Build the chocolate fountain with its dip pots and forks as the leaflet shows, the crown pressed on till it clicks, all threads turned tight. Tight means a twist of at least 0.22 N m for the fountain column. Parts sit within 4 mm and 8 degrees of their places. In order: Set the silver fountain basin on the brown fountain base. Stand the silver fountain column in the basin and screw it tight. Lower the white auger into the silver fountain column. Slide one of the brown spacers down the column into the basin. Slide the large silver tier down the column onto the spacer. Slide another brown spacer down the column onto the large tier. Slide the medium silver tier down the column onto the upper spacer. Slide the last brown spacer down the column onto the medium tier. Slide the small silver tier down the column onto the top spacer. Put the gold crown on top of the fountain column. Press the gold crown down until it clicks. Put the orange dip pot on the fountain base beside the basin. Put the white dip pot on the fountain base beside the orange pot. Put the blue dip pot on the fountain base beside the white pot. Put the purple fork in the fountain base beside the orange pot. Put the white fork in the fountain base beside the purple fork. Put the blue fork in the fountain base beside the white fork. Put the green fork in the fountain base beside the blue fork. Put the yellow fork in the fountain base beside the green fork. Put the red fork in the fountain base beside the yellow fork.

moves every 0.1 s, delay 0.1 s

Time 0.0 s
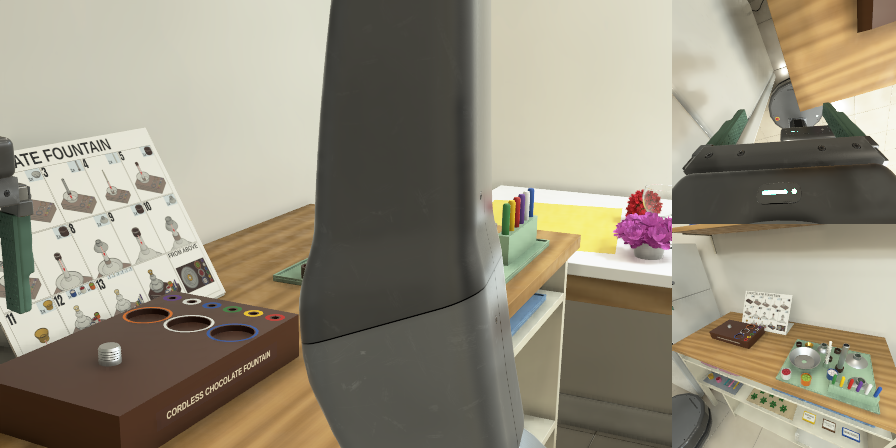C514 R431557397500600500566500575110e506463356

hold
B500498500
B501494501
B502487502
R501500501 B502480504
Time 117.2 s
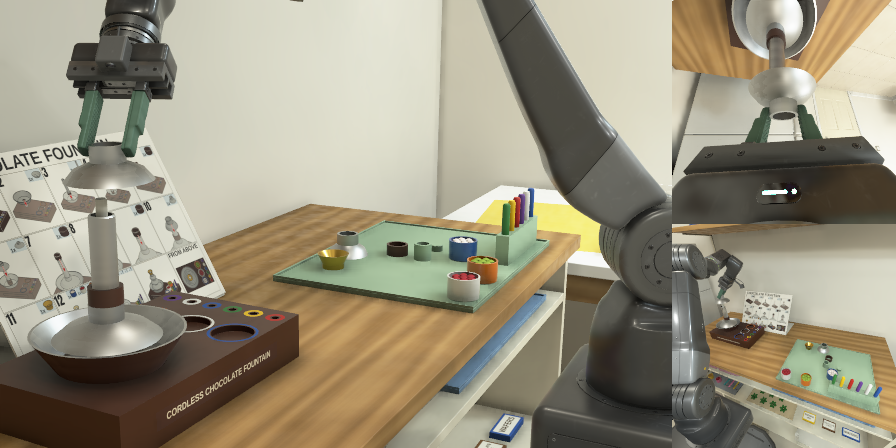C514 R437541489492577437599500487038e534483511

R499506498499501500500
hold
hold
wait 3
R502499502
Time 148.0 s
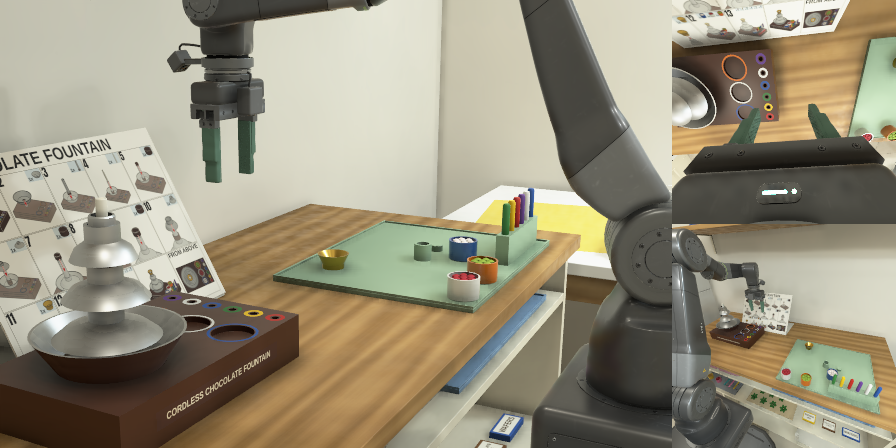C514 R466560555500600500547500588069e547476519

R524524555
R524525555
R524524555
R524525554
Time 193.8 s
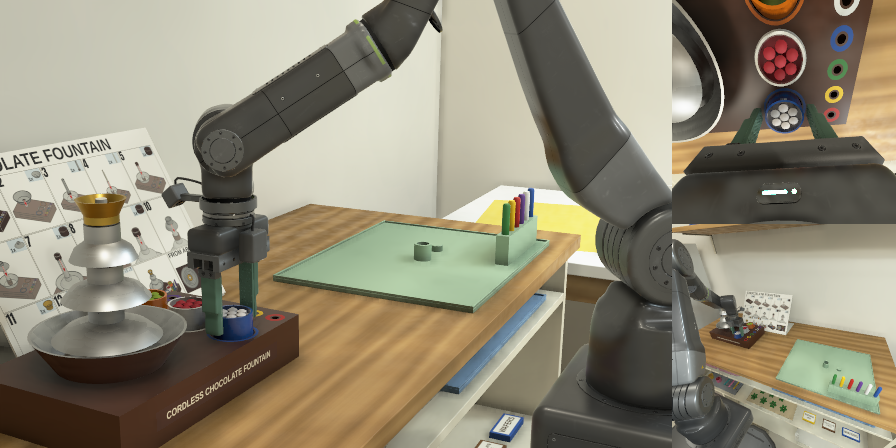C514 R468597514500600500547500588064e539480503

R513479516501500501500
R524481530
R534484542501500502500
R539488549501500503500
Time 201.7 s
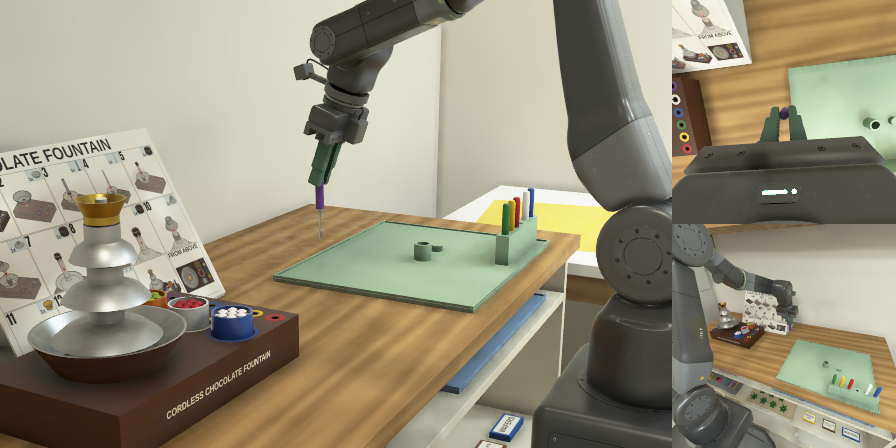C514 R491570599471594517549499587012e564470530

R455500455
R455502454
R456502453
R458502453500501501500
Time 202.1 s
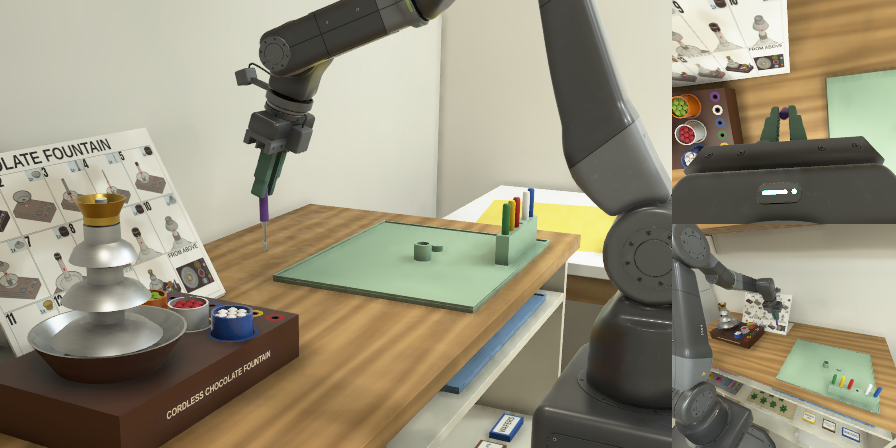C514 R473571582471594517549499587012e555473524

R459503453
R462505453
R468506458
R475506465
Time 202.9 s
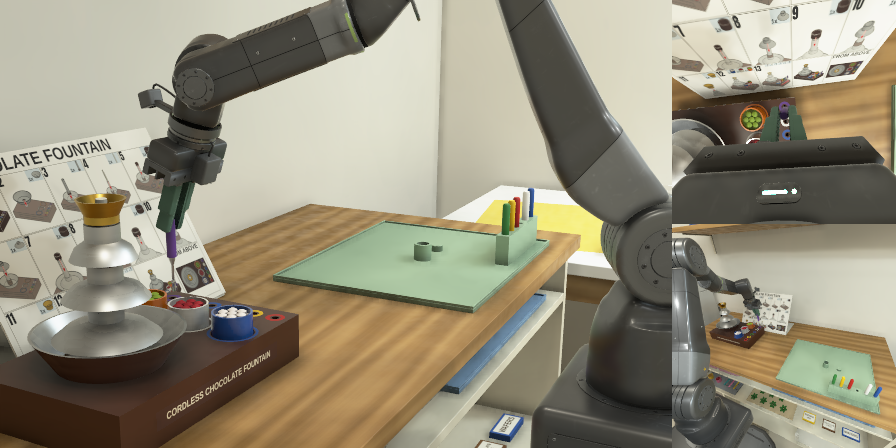C514 R443576548471594518550499586012e539480514

hold
hold
hold
R502499501
R502499502
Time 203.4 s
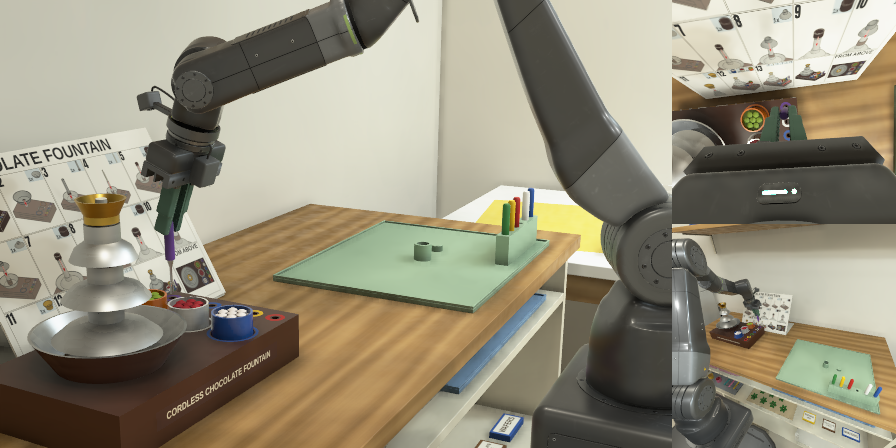C514 R442577548470594518550500587012e539480513

R502499501
hold
hold
R501503500499500501500
R501507500498500501500
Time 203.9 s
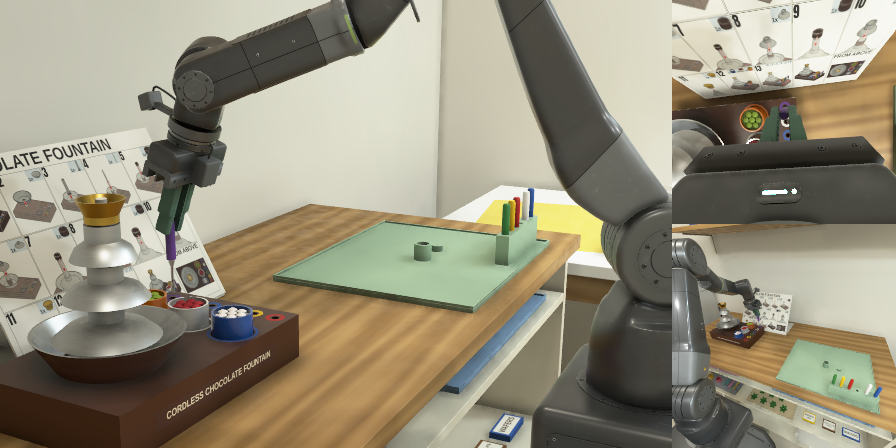C514 R443577549470594518550500587012e539480514

R502512500
R502516500
R501521500
R501523500
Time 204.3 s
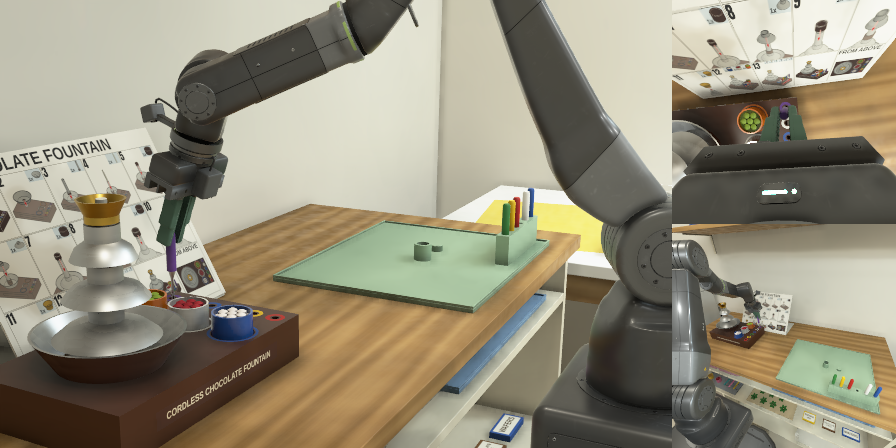C514 R443582549470594516550502587012e537481514

R501519500500500501500
R501512500
R501505500
hold
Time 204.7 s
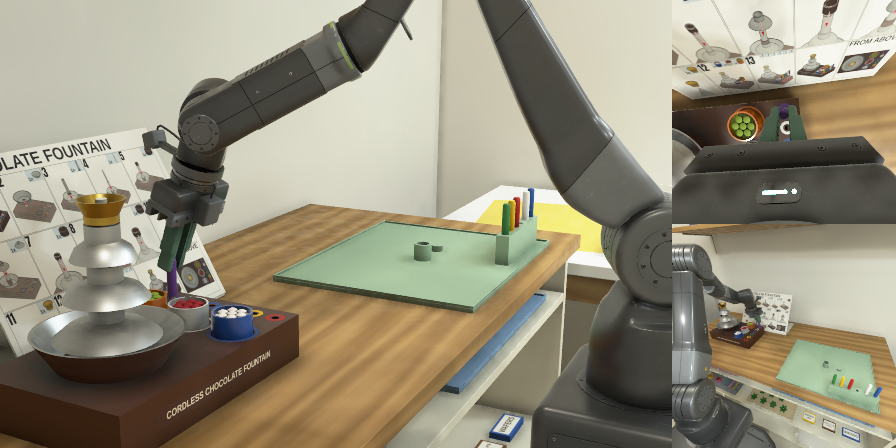C514 R443590549469594516550502587012e534484515

hold
R501499500500500500510
hold
hold
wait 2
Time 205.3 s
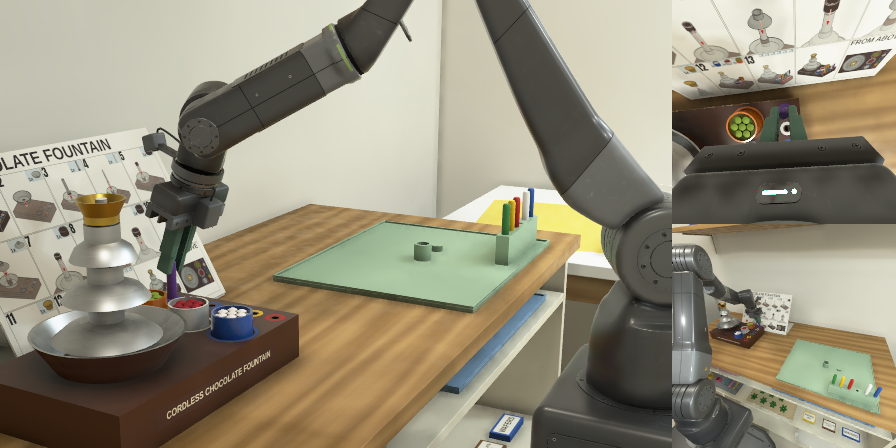C514 R443591549469594516550502587022e533484515

hold
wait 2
R502490500
R502482501
R507477505
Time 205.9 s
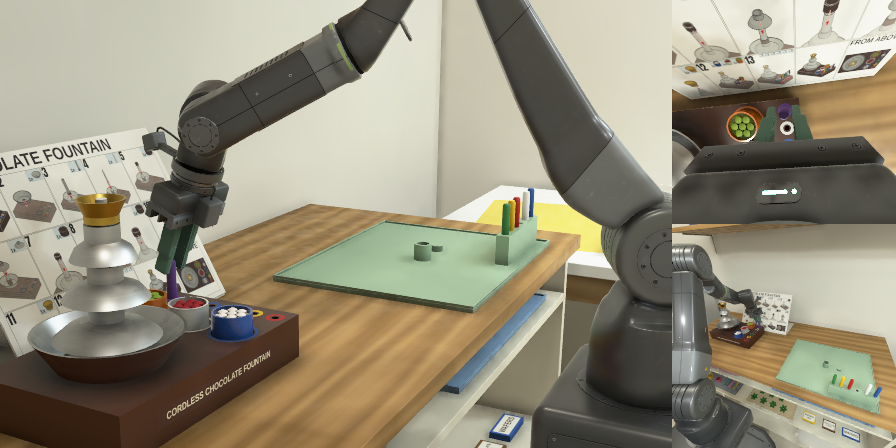C514 R443589549469594516550502587022e534483515

R514479511
R528482523
R542487534
R550491541
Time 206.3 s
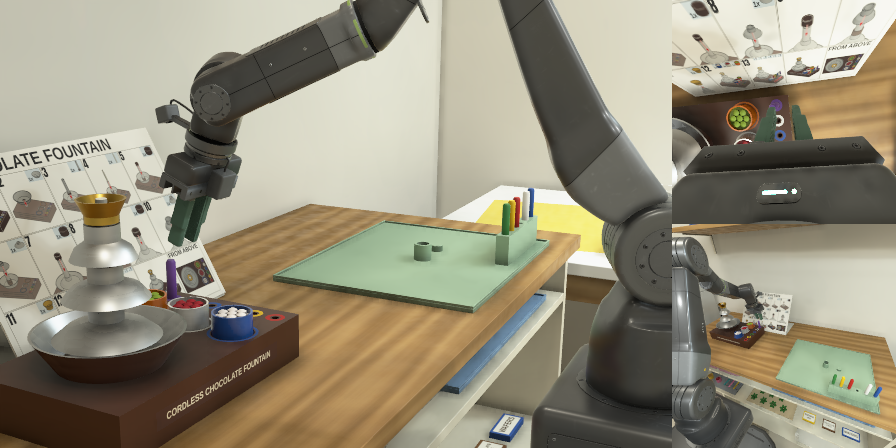C514 R449581554469594516550502587022e542478516

R551493542
R552495543500499499500
R552496543
R552497542
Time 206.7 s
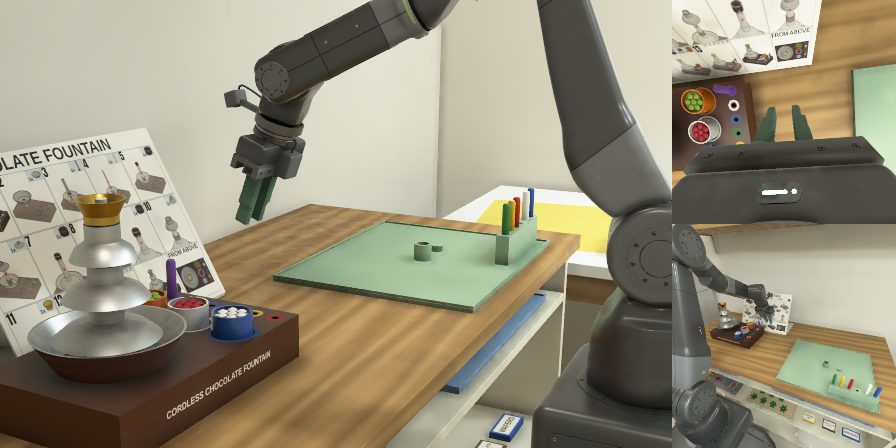C514 R471578572469594515549502587022e556472522

R552498542
R552498542
R551498542
R551498542501500499500
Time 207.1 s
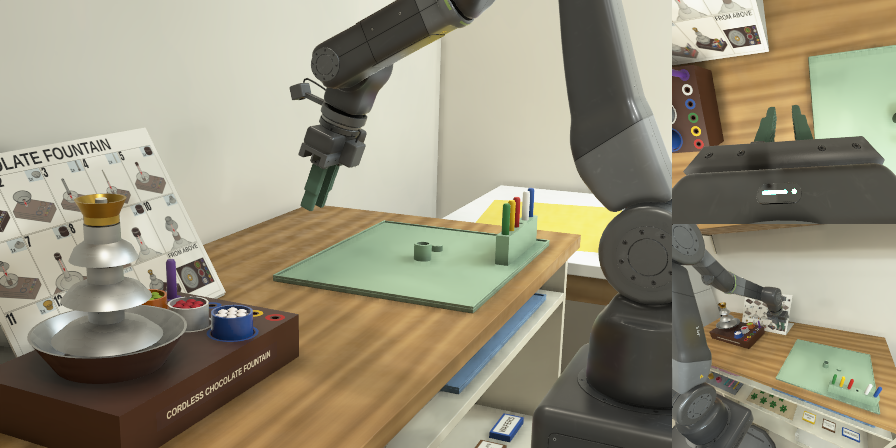C514 R492577588469594515549502587022e567469527

R552498543
R552498543
R551498542
R551499542501499499500
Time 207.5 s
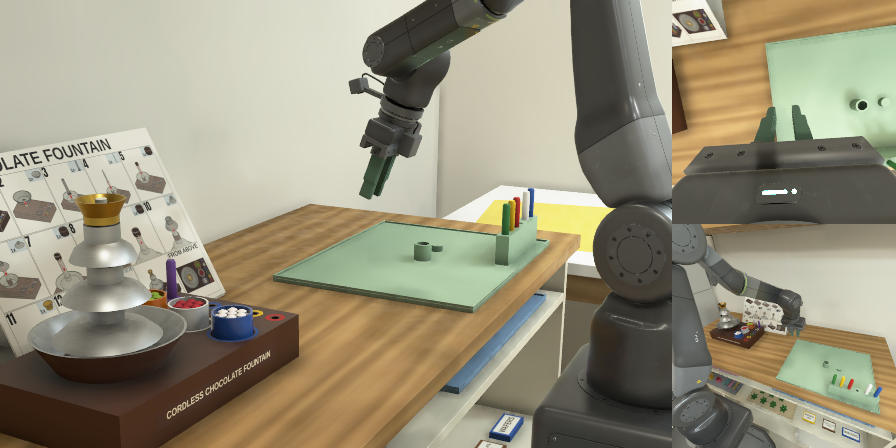C514 R517576608469594516549502587022e574468533

R551499542
R551500542
R551500542
R551500542
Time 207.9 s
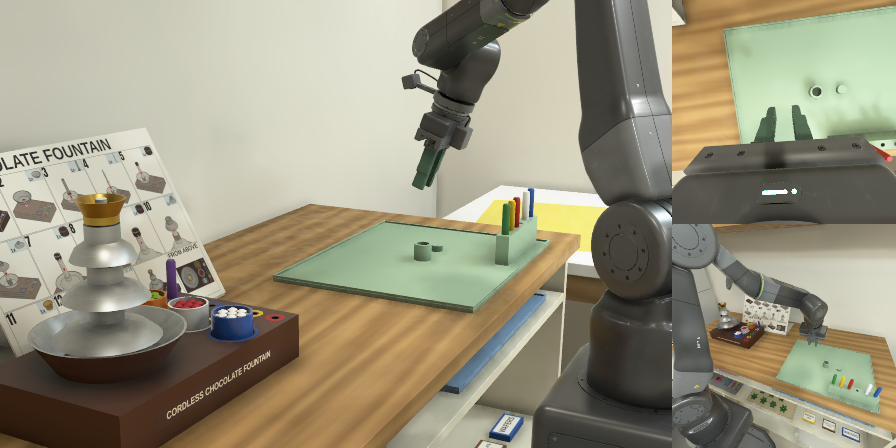C514 R540576627469594516548501588022e579470542

R551500542
R551501542
R551501542501499499500
R550502541
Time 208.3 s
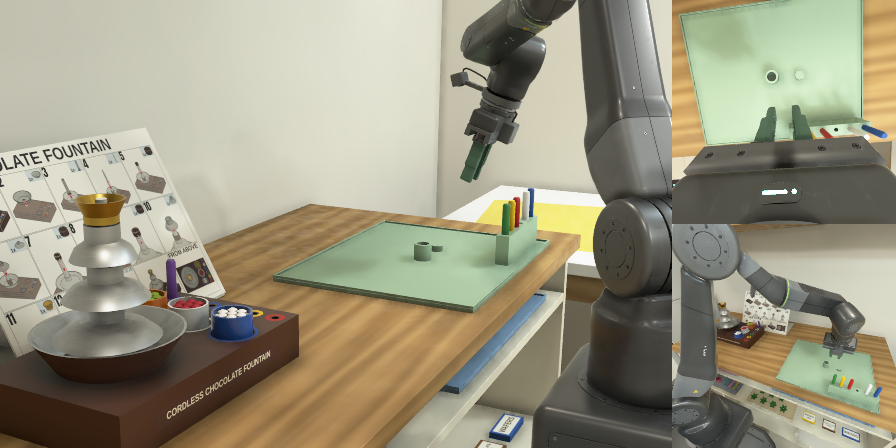C514 R563576645469594516548501588022e585475555

R549503540
R543505535
R535506528
R523507518
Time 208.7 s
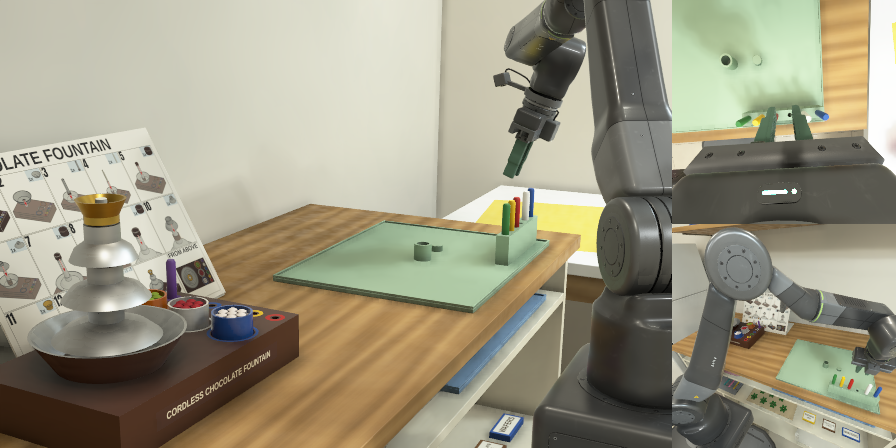C514 R585578662470594516547500588022e593482569

R512507509
R504504503
hold
hold
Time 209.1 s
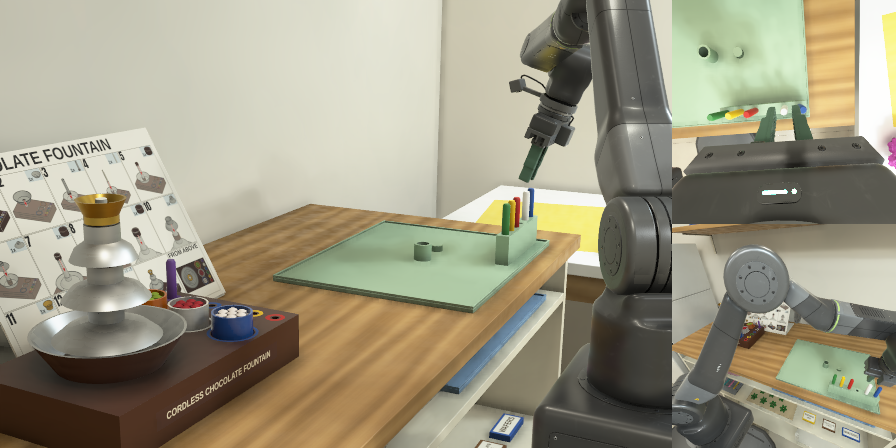C514 R592581668470594516547500588022e596486574

R500499499
hold
hold
R500499498
R499499497
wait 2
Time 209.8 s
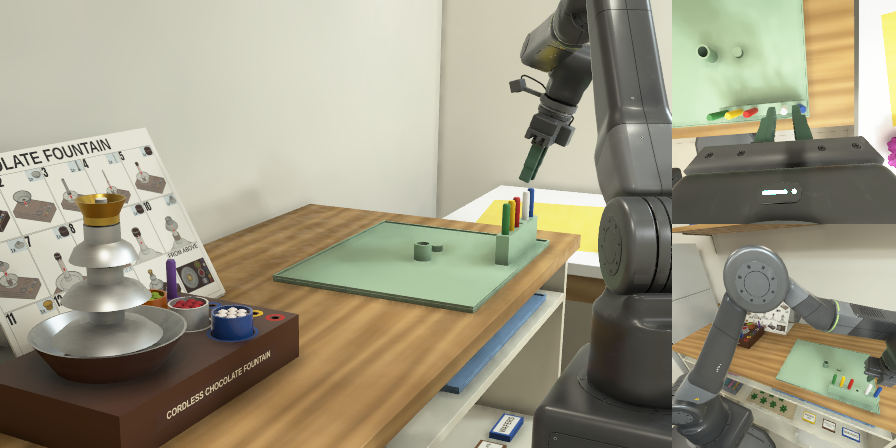C514 R592581667470594516547500588022e596486574

hold
R500509499
R500519499
R500522499
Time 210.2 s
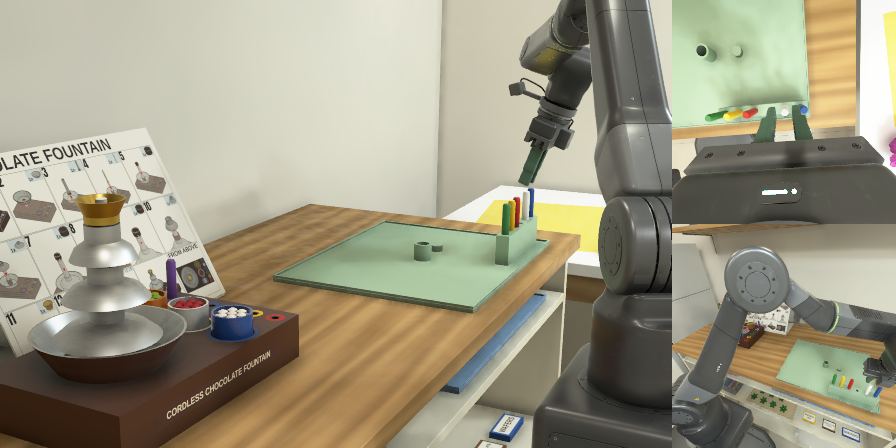C514 R591584667470594516547500588022e596486575

R500518499
R500510499
hold
hold
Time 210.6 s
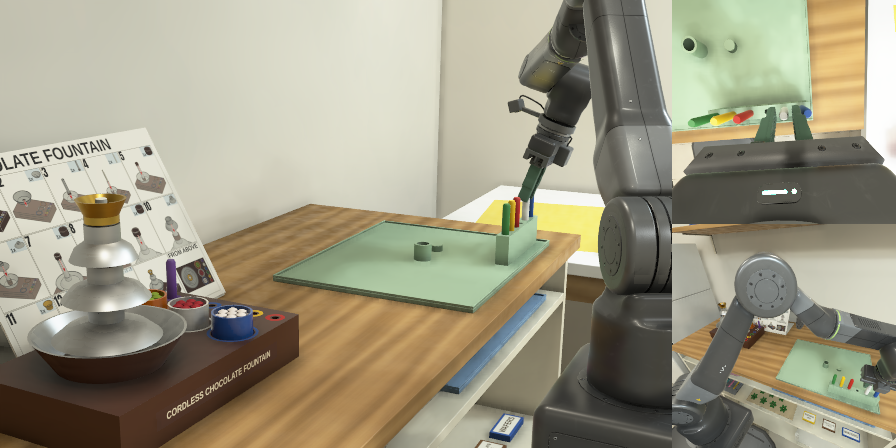C514 R591590667470594516547500588022e596489578

R500499499500500500486
hold
hold
hold
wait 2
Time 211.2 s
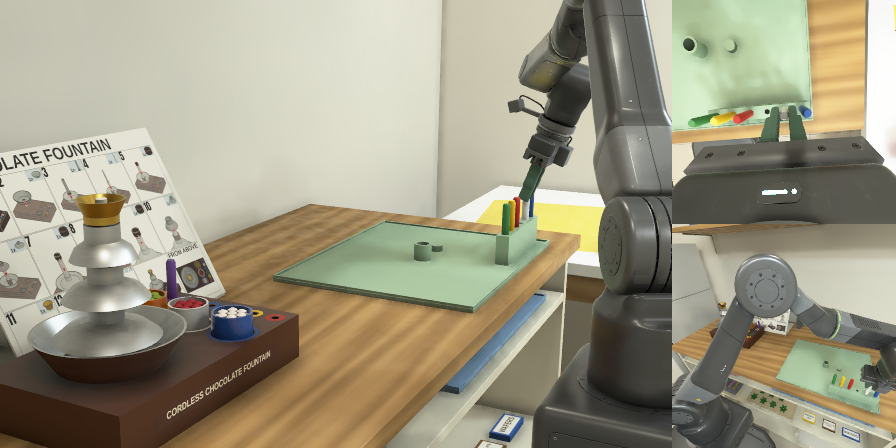C514 R591590668470594516547500588012e596489578

R500499499500500500496
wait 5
R500491499
R500481499
R500469498
R499463498
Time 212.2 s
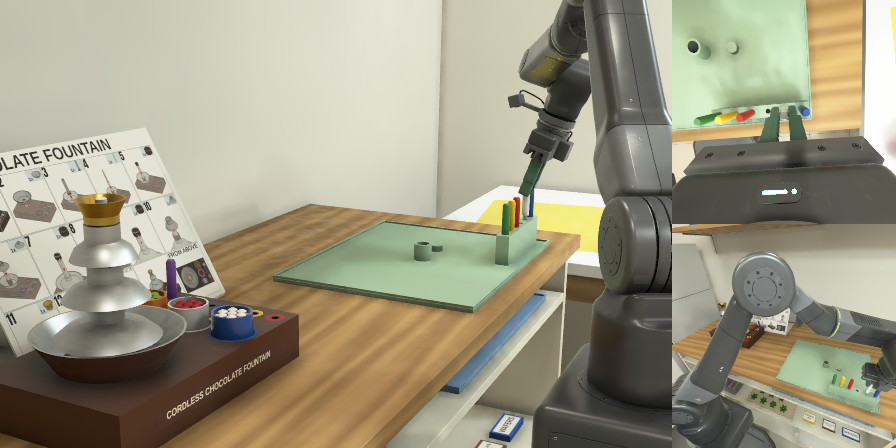C514 R591587668470594516547500588012e596488576

R491468495
R479478489
R463486479
R451490471
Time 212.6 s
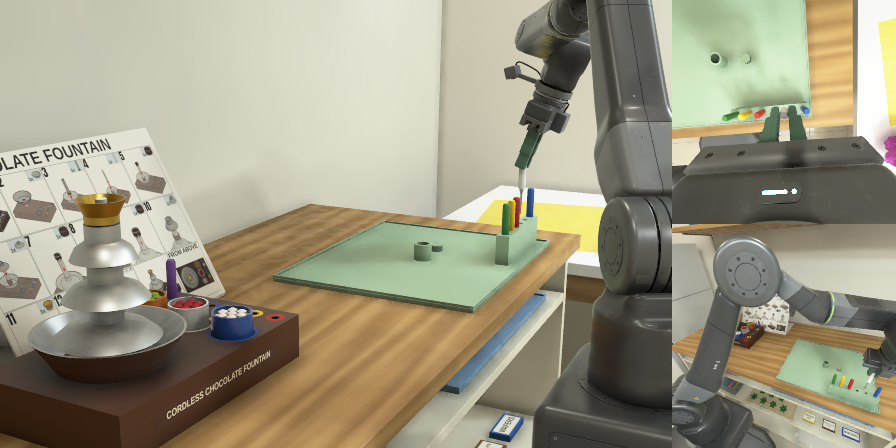C514 R589575666470594516547500588012e594483570

R446493466
R446495464
R446496463
R447497461
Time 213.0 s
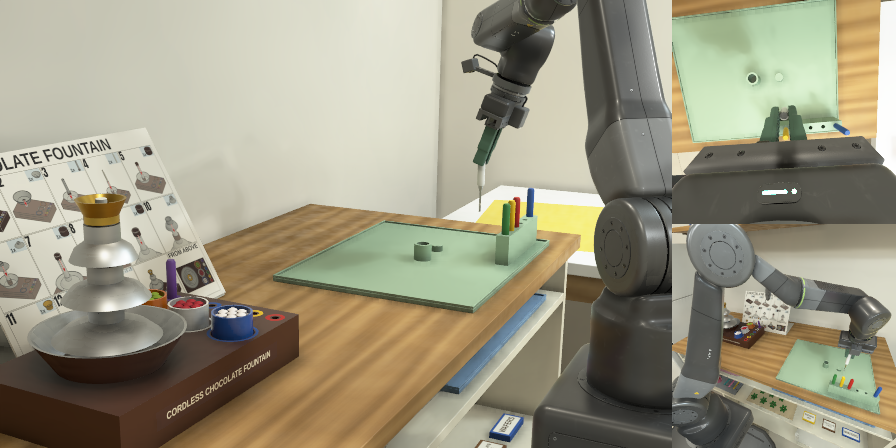C514 R564571652470594516547500588012e585476558

R448498460500501501500
R448498460
R449498459
R450499458
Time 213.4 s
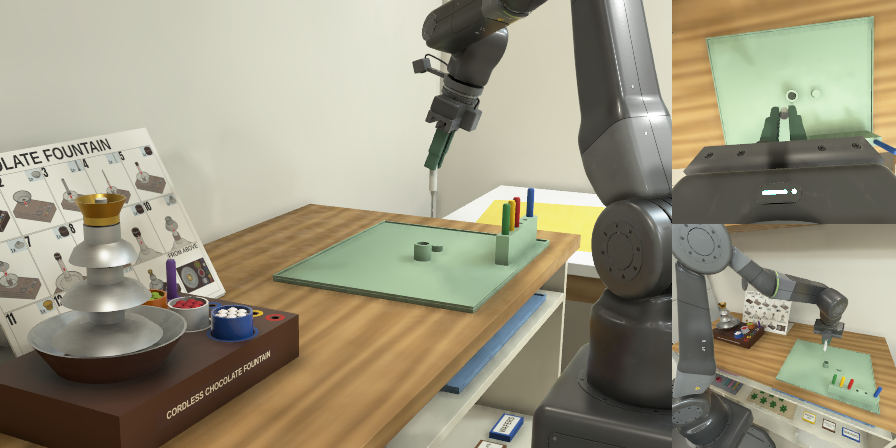C514 R540570636470594517548500588012e579472546

R451499456
R451499456
R452500455
R453500455500501500500
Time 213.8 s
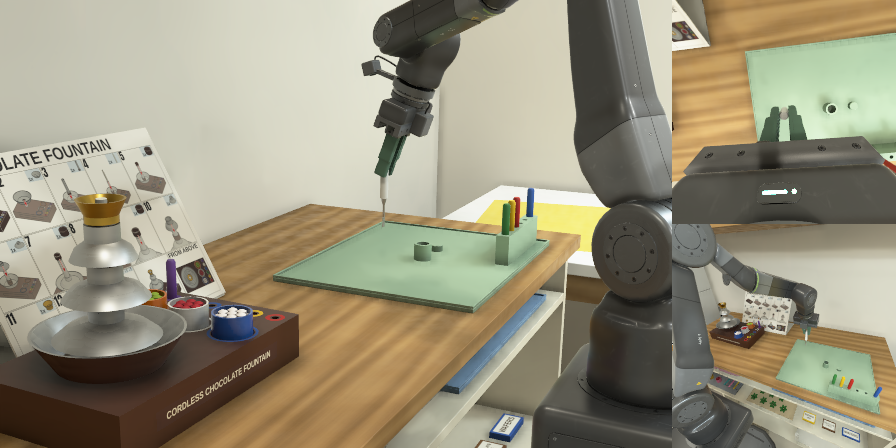C514 R521570620470594517548500588012e574469536

R453499455
R454500454
R455501453
R456501452
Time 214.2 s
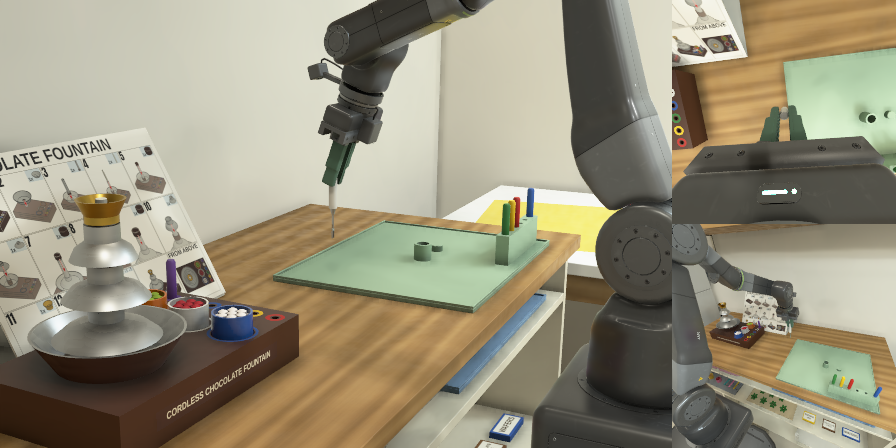C514 R496570599471594517549499587012e568469529

R456501452
R457501451
R458502450
R459502449499501501500
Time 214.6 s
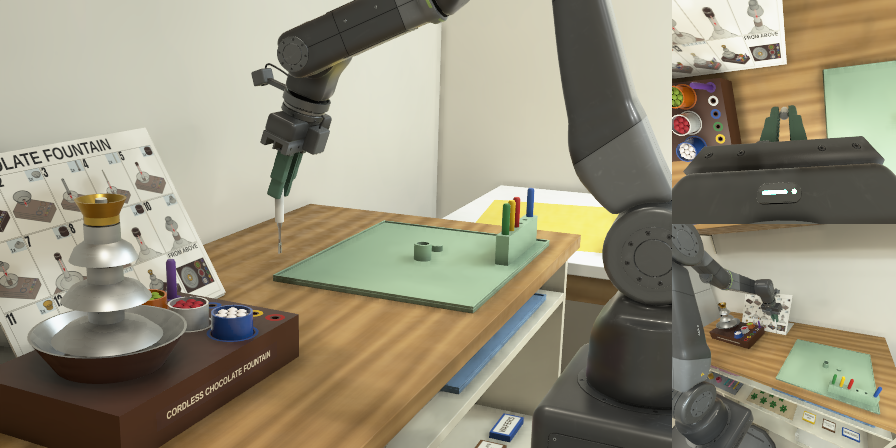C514 R476571578471594517549499587012e560470523

R461503449
R464504450
R470506455
R476507463
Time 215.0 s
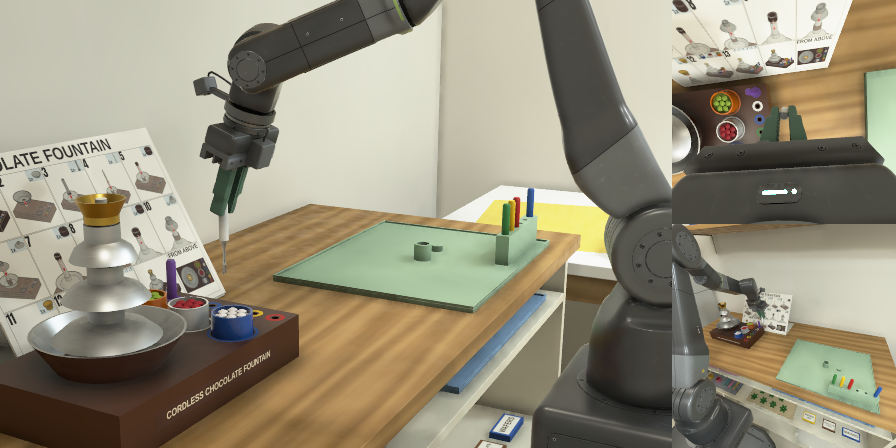C514 R458573556471594517550500586012e551474516

R485507476
R493506487
R499504495
hold
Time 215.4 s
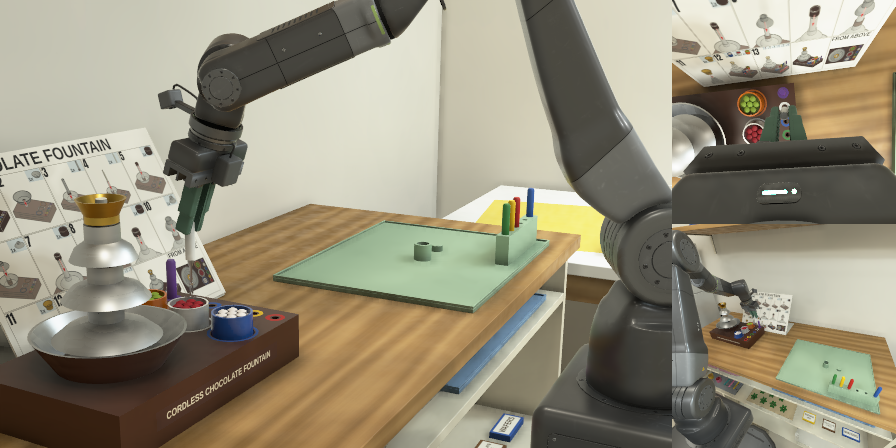C514 R450576545470594517550500587012e545476512

hold
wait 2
R502499501
hold
R502499501
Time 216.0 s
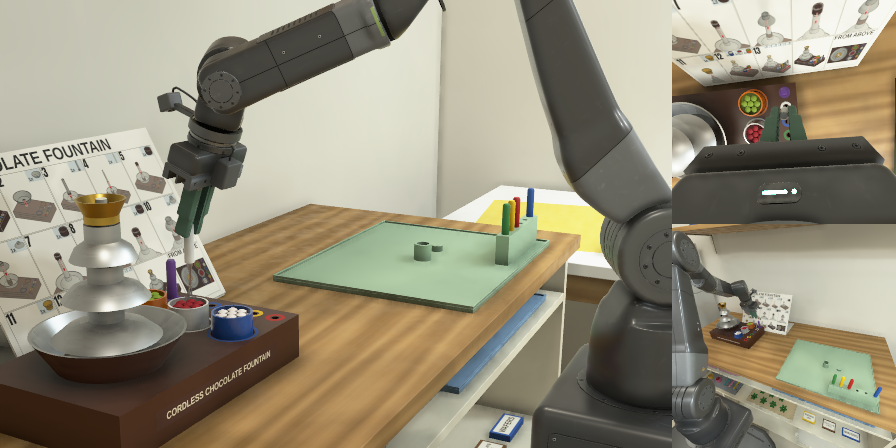C514 R450577544470594517550500587012e545476512

hold
hold
hold
R501503500501500500500
R501508500
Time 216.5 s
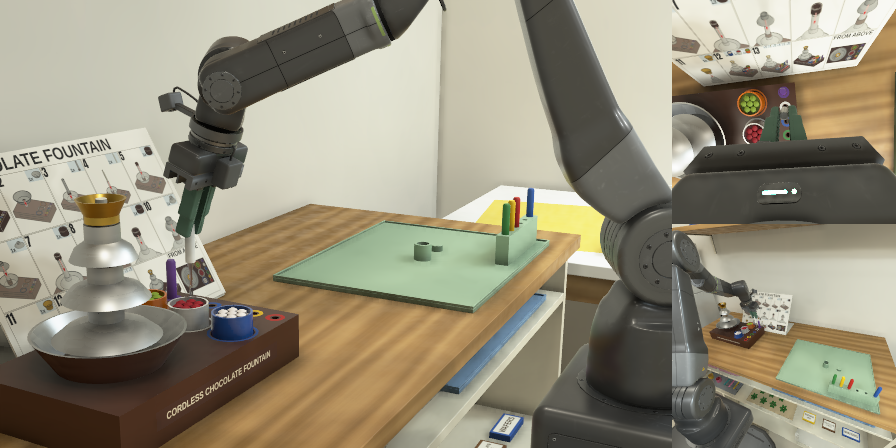C514 R450577545470594517550500587012e545476512

R501513500501500500500
R501516500
R501520500
R501523500
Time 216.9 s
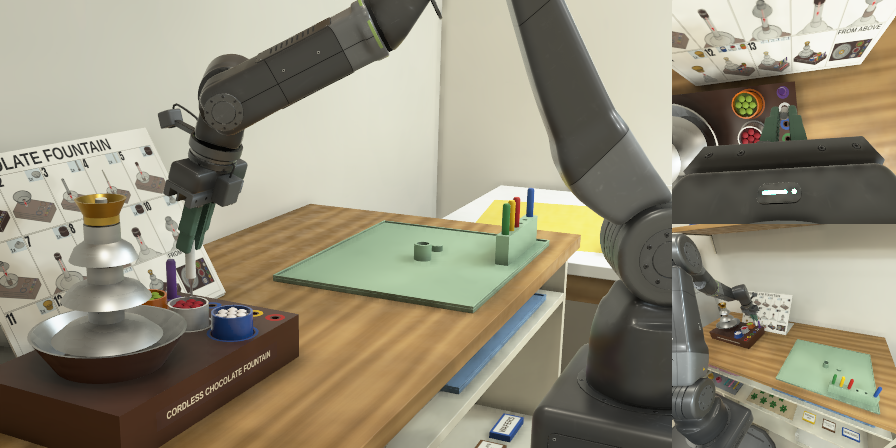C514 R450583545471594518550499587012e542478512

R502519500
R502513500
R501505500
hold
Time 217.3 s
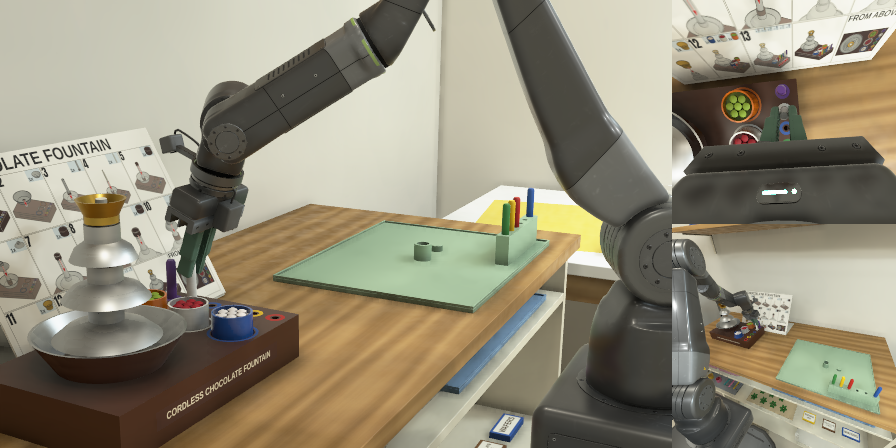C514 R450591545471594518550499587012e538480512

hold
R501499500500500500510
hold
hold
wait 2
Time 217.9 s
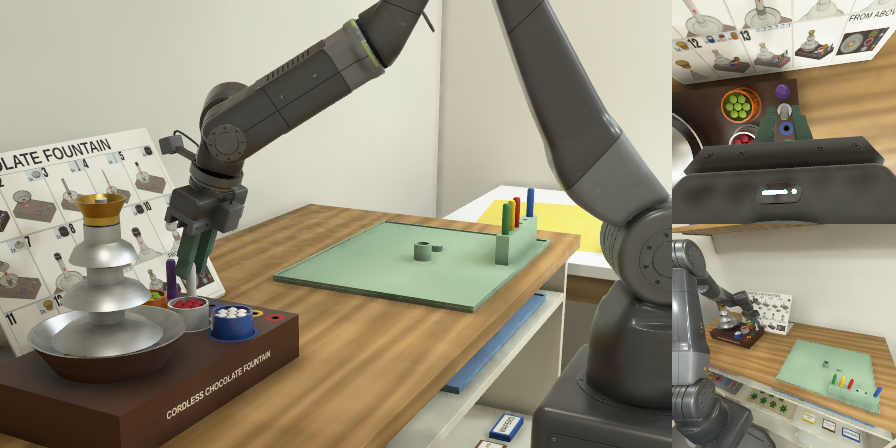C514 R450591545471594518550499587022e538481512

hold
R501491500
R502483501
R506478504
R512479510
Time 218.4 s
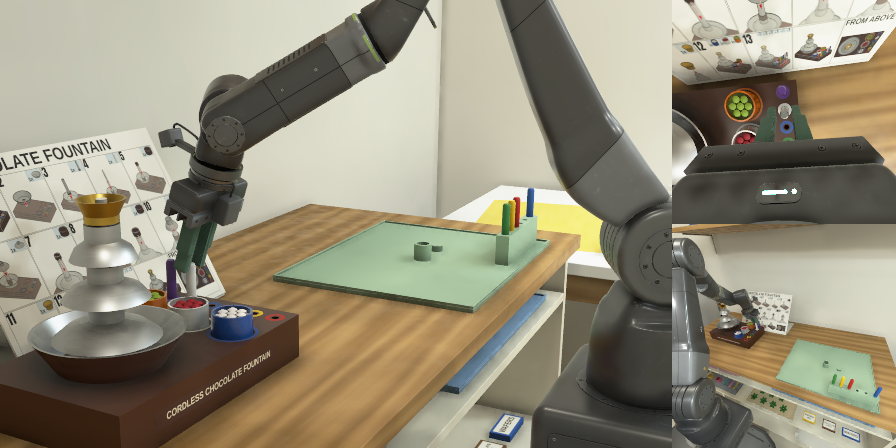C514 R450587545471594518550499587022e540479512

R524482522
R536487534
R544491541
R547493543
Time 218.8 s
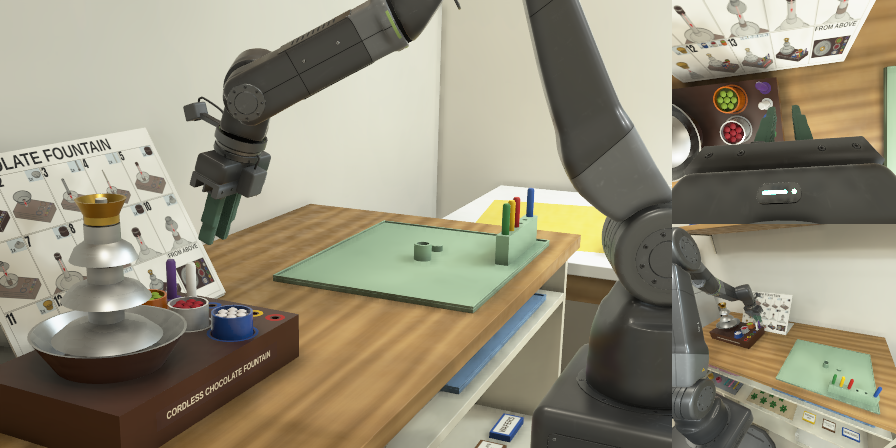C514 R458580551470594518550499587022e550474515

R547494543
R547496543500500500500
R547497543
R548497544
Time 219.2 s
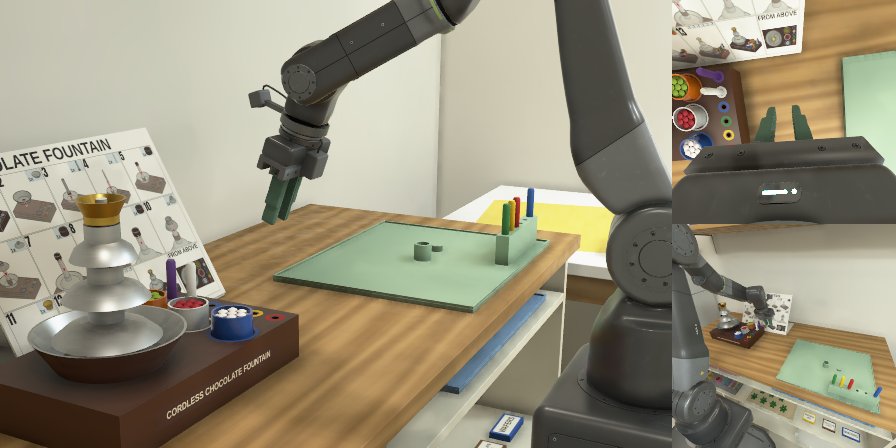C514 R481578572470594518550500587022e562470521

R548497543
R547497543500499500500
R547498543
R547499544
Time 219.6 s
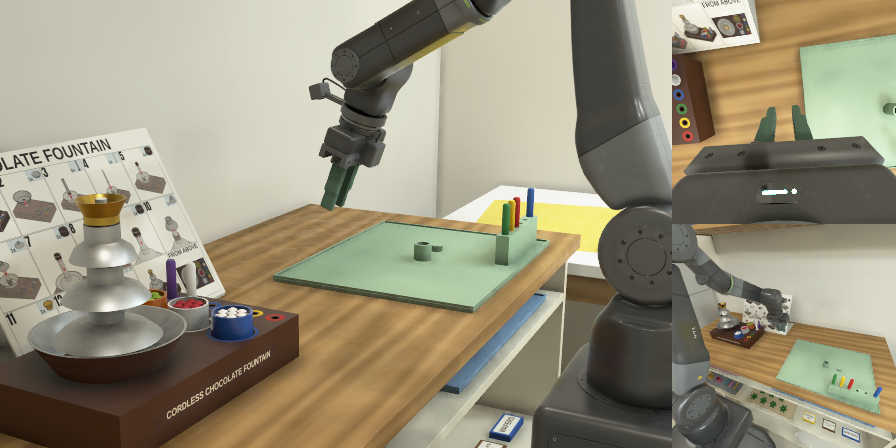C514 R499577588470594517549500587022e571468525

R546499543
R546498543
R547498544
R547499543500499499500
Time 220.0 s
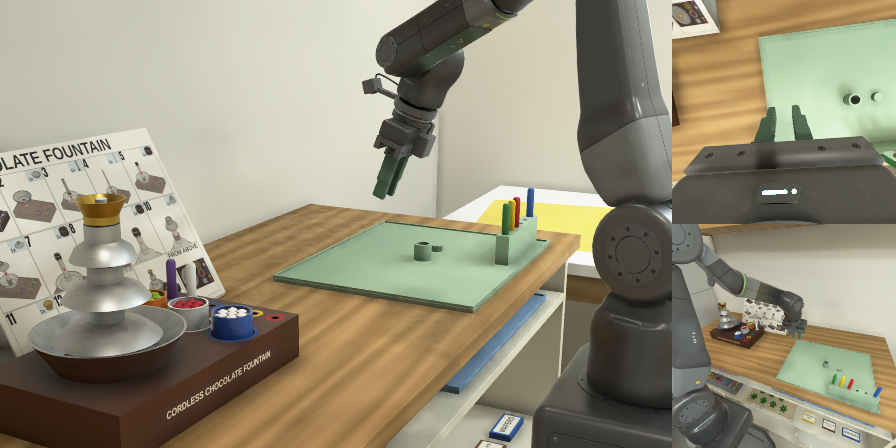C514 R520576607469594517549500587022e576468532

R547499543
R546499543
R546500543
R547500543
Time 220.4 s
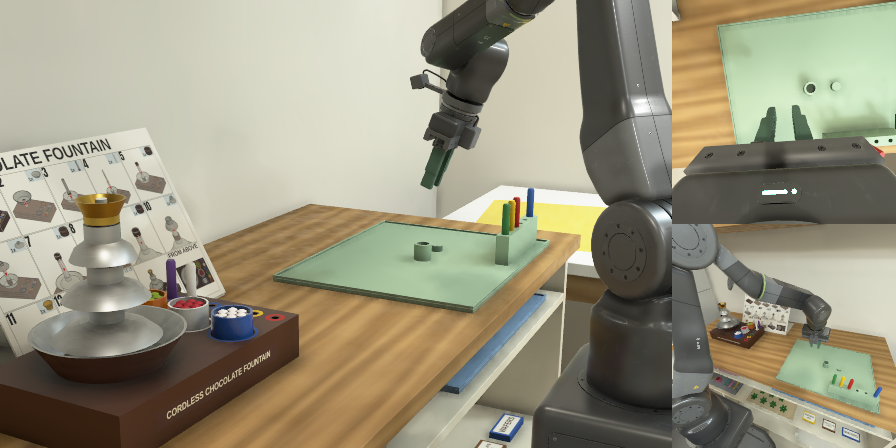C514 R544576628469594516548501588022e580470543

R547500542
R546500542
R546500543
R546501543
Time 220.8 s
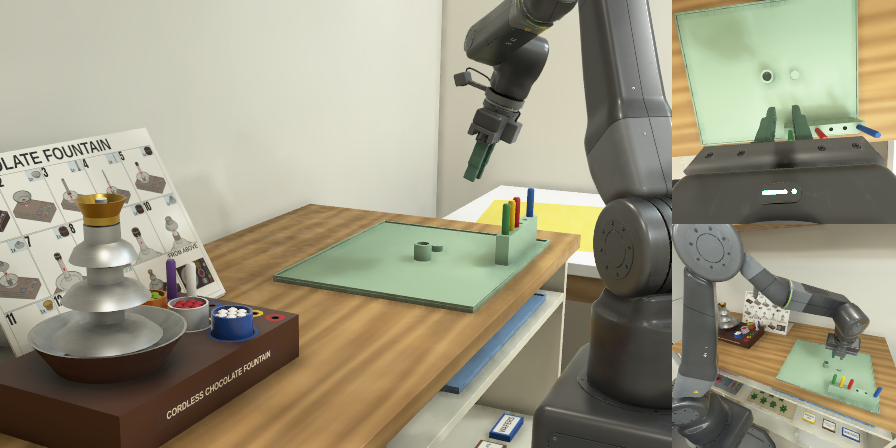C514 R565576647469594516548500588022e586475556

R545502542
R544503540500499500500
R539505535
R531506528
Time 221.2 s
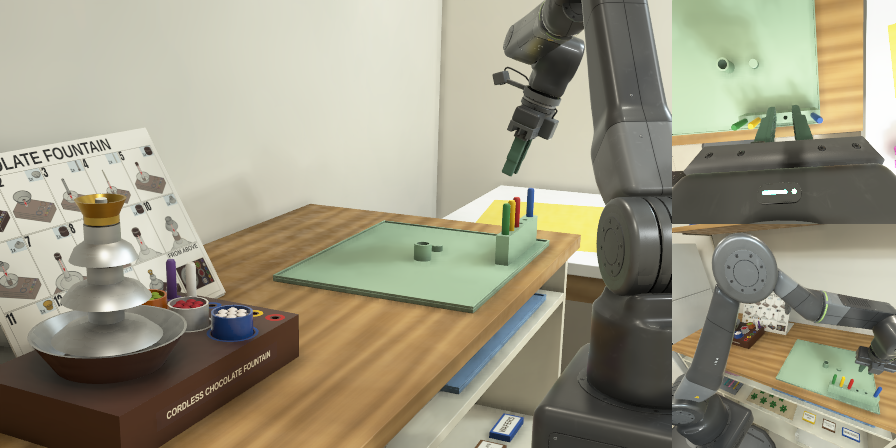C514 R585577666469594516547501588022e593484572

R520506517
R511506508
R504504503
hold
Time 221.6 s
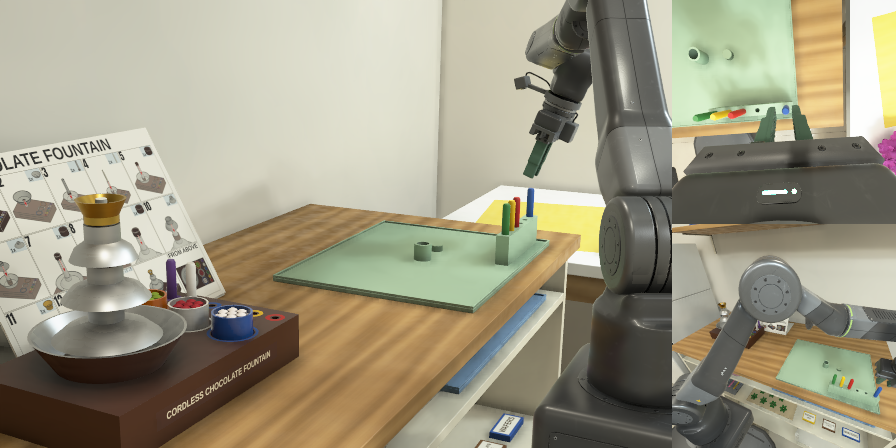C514 R595581674469594515547501588022e598491580

hold
hold
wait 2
R498499498
hold
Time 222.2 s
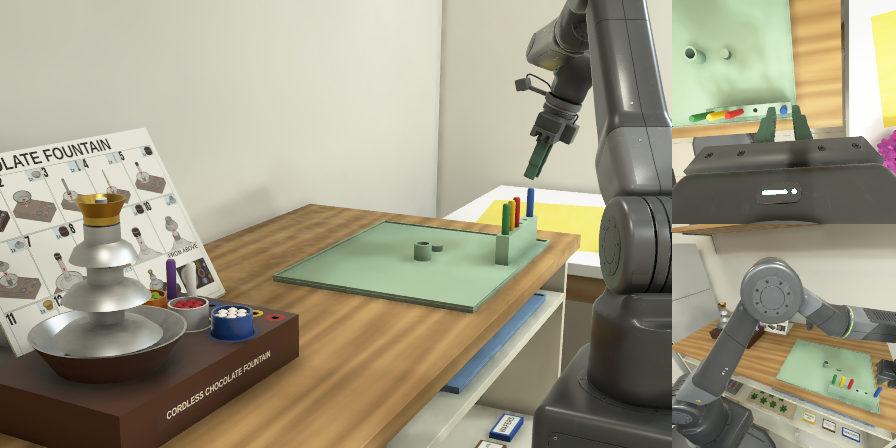C514 R595581675469594516547500588022e598491580

R499499498
hold
hold
R500509499
R500518498
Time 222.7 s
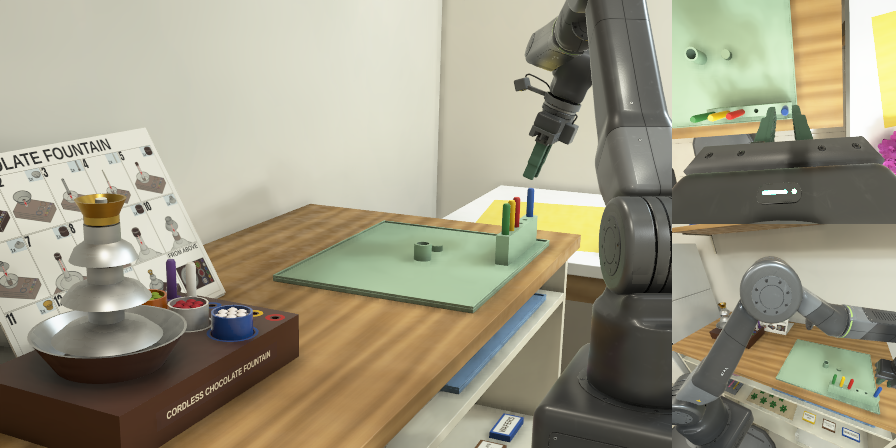C514 R595581675469594516547500588022e597491580

R500522499
R500518499
R500510499
hold
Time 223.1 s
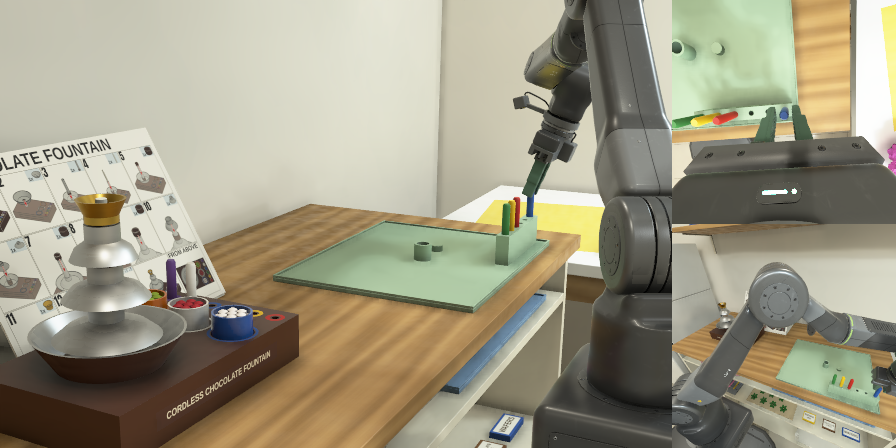C514 R595590675469594516547501588022e597493582

hold
R500499498500500500486
hold
hold
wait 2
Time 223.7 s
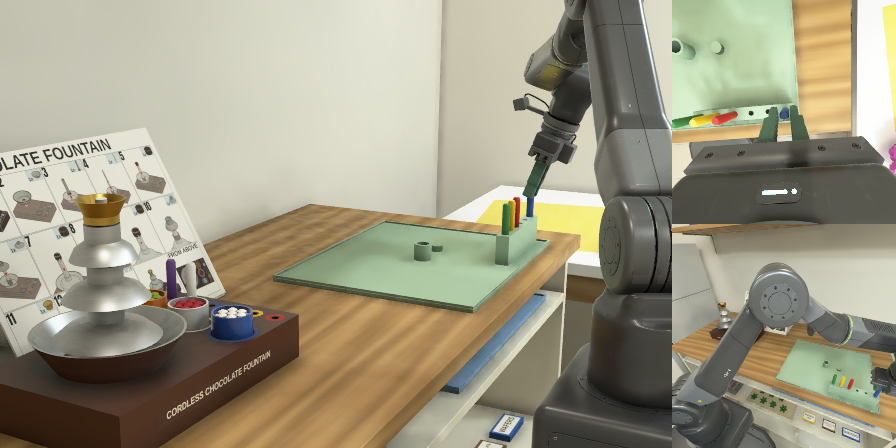C514 R595590674469594516547501588016e597493583

hold
R500499499501500500496
hold
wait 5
R500491499
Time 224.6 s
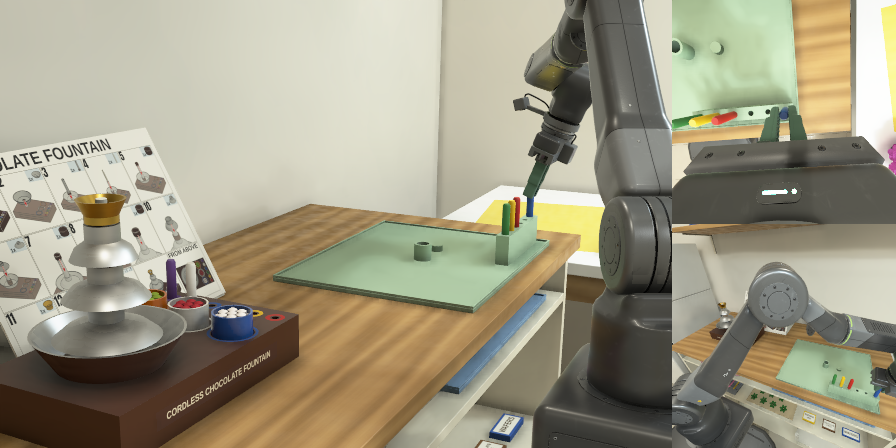C514 R595590674469594516547500588012e597493582

R500481500
R500469499
R499464497
R492468490
